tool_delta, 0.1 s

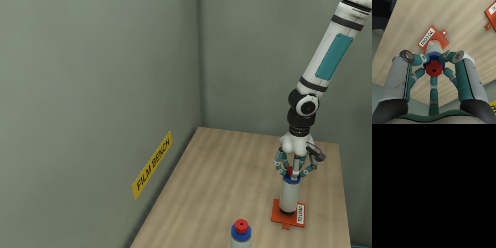R 311 682 821, 0 100 1, -85 -1 52, 44, tips 0 -30 146, 29 -9 146, 18 24 147, -18 24 147, -28 -9 146. Base. Camera 1675, -3 51 86, 100 6 0

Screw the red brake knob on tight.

R500500500500500447499i500500500m500500499r500500500l499500500 B500500500
